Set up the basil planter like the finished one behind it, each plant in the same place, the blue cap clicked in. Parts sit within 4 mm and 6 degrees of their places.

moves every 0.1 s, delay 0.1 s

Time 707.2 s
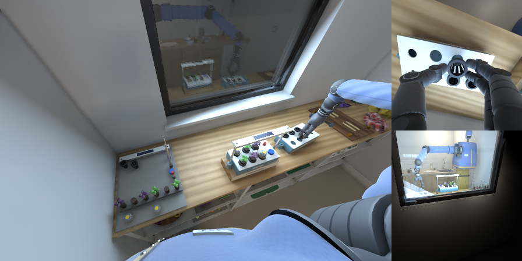C548 R697688407501600500417501445038t500469676i515529678m485530678e677558307

R498506498
R498513499
R498517499
R499517498500500501500
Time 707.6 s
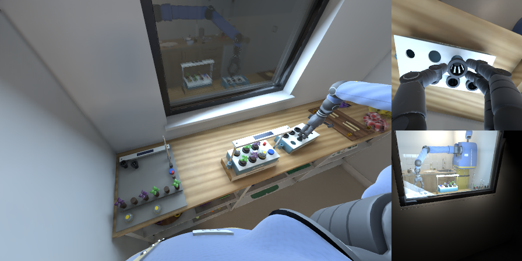C548 R696693407501600500417501445038t500469676i515529678m485530678e676560309

R499515498
R499512498
R499509498
R499506498t500506499i500495499m500495499
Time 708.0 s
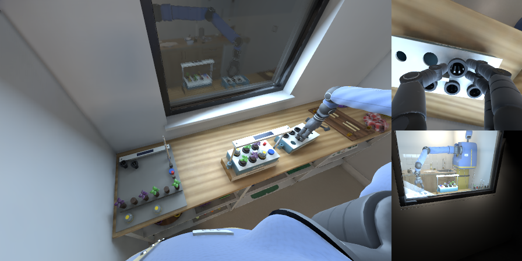C548 R696700407500600500417500445038t500469676i515529678m485530678e675562311

Rt500502500i500498500m500498500
Rt500499500i500501500m500501500
Rt500498500i500502500m500502500
Rt500497500i500504500m500504500
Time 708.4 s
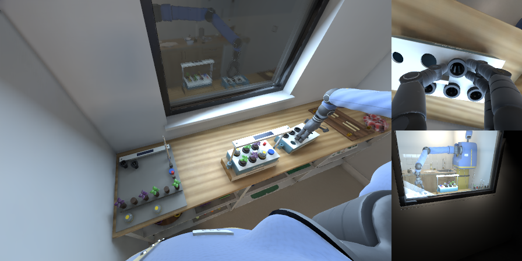C548 R696701407500600500417500445040t500467677i515530679m485531678e675563312

Rt500496500i500505500m500505500
Rt500495500i500507500m500505500
Rt500497500i500507500
hold
